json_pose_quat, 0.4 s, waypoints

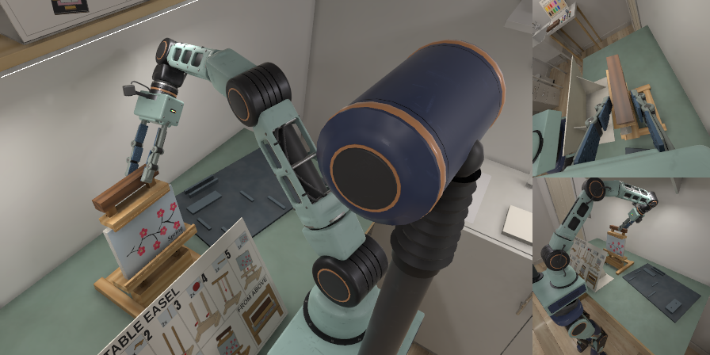R 556 33 340, -17 68 -71, 98 1 -22, 44. Base. Camera -108 512 1003, 41 -63 -66, -82 -57 4
{"arm": {"position": [0.556, 0.033, 0.340], "rotation": [0.330, -0.678, -0.630, -0.183], "gripper": 0.044}, "base": [0.000, 0.000, 0.000]}

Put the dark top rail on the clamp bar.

{"arm": {"position": [0.546, -0.053, 0.344], "rotation": [0.331, -0.679, -0.630, -0.183]}}
